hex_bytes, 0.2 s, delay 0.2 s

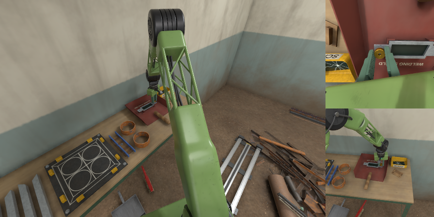R -70 676 904, 0 100 1, -52 1 -86, 25. Base. Camera 1523, 0 64 77, 100 0 0

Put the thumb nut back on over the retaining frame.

8008008008077FCBC0CC6800800800
